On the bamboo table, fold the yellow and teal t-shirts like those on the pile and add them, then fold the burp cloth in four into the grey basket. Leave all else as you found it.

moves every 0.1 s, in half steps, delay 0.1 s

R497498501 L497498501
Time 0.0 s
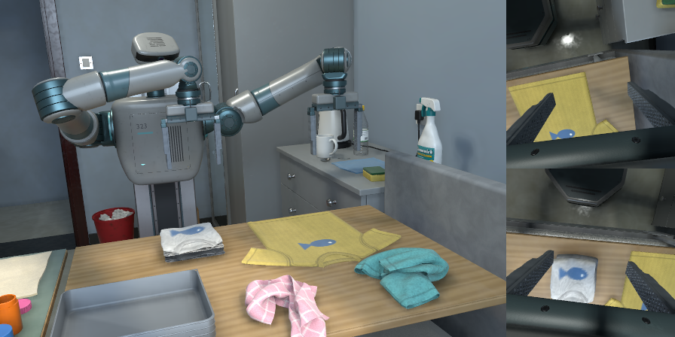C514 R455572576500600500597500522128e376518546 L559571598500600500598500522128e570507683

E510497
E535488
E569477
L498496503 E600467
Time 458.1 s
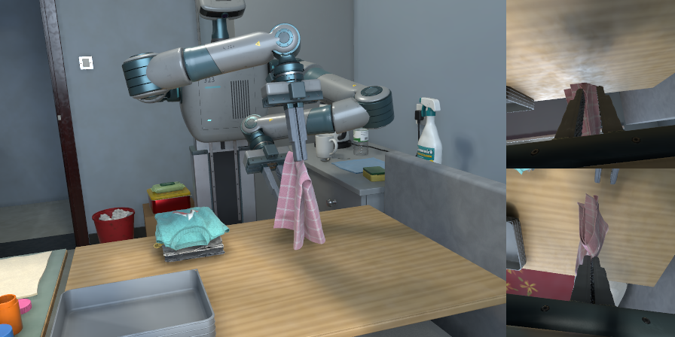C514 R525557508508597475596499529002e436506538 L518591538528561426594500535022e581536576

hold
hold
R494498492 L502494507504502499500
R488498479 L507490511506506500500
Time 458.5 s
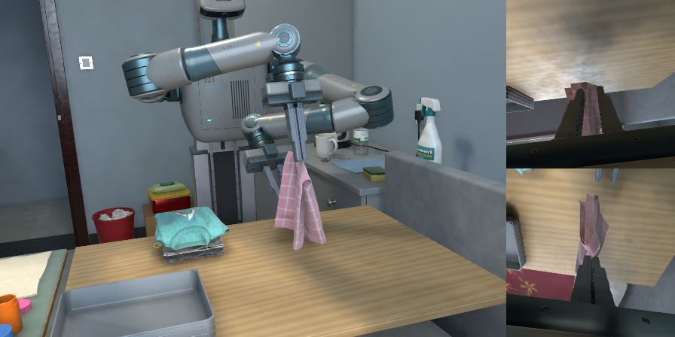C514 R525557508508597475596499529002e436506538 L518591539528561426594500535022e581536576

R479500458498500499500 L515484518510512497500
R471502445 L520480520512516496503
R466504435496500501500 L525476524515518495500
R462506433 L527474525515518495500
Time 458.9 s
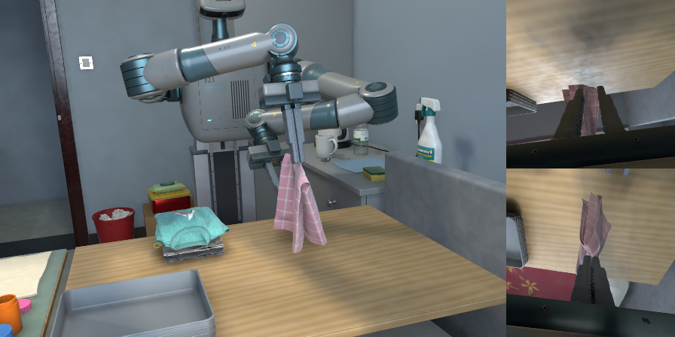C514 R522557502508596475596499529002e435506538 L520589541525564428595497530025e585533578

R460508433496502501500 L529474525515518495500e559448530
R458508434 L529474525517520495500
R458510434496502499500 L530474523517520495500
R455510435 L530474523517520495503
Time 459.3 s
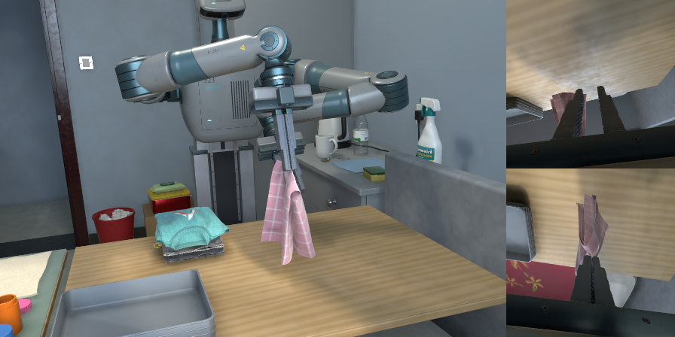C514 R517558491508596474596500529002e432507537 L524585544519569431598492520025e594525582

R455512435e486506497 L531474521517520495500
R454512437496500501500 L533472520517522495500
R454514437 L533474520517524495500
R454516439496502499500 L535474521517524495500
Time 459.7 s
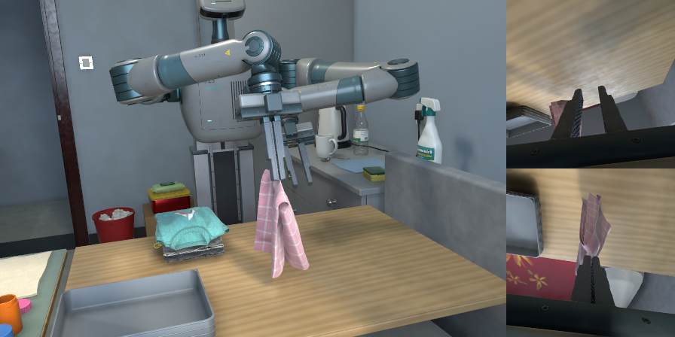C514 R510561481508596473596500529002e429508537 L530581548514575435599488508028e603517589

R453520441 L534476518517524495500
R453522441498502499500 L534476517517522493503
R450522444 L534474517517522493500
R445522446 L536474517517524493500e549456564
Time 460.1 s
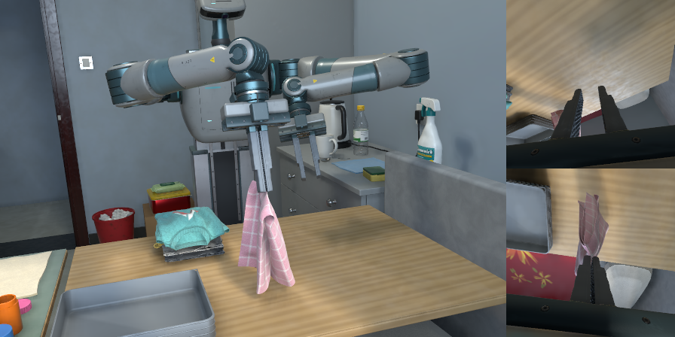C514 R503564471508595471596500528002e426510536 L535578550508580441599486493031e613510599

R438520453498502499500 L539474516517526493500
R434518459 L540474514517526493504
R430512469498502493500 L538474513519528494500
R428510476501502492500 L536472511518530496500
